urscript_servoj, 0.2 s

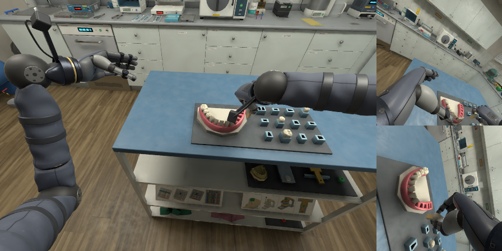R joints 104 39 -108 108 49 -67 41, 605 -162 137, 28 -43 -86, 85 53 1, 7, tips 15 31 124, 16 62 125, 7 45 63, -10 43 56, -22 42 51. L joints 36 22 11 116 58 -86 66, 567 210 290, 26 -90 -35, -96 -29 5, 96, tips 15 12 123, 21 -106 124, 4 -106 125, -13 -107 122, -28 -104 102. Torso joints 692. Camera 130 8 524, 69 7 -72, 10 -100 0
servoj([1.8201, 0.6734, -1.8872, 1.8920, 0.8628, -1.1673, 0.7095]) # right
rq_move(236) # right
set_thumb([0.015, 0.031, 0.124]) # right
set_index([0.016, 0.062, 0.125]) # right
set_middle([0.007, 0.045, 0.063]) # right
set_ring([-0.010, 0.043, 0.056]) # right
set_little([-0.022, 0.042, 0.051]) # right
servoj([0.6259, 0.3881, 0.1980, 2.0300, 1.0114, -1.5076, 1.1466]) # left
rq_move(0) # left
set_thumb([0.015, 0.012, 0.123]) # left
set_index([0.021, -0.106, 0.124]) # left
set_middle([0.004, -0.106, 0.125]) # left
set_ring([-0.013, -0.107, 0.122]) # left
set_little([-0.028, -0.104, 0.102]) # left
set_torso([0.692])

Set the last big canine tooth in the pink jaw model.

servoj([1.8122, 0.6640, -1.8827, 1.8790, 0.8706, -1.0474, 0.6009]) # right
rq_move(255) # right
set_thumb([0.016, 0.041, 0.121]) # right
set_index([0.017, 0.052, 0.122]) # right
set_ring([-0.010, 0.042, 0.056]) # right
set_little([-0.021, 0.041, 0.052]) # right
servoj([0.6248, 0.3876, 0.1982, 2.0303, 1.0113, -1.5070, 1.1459]) # left
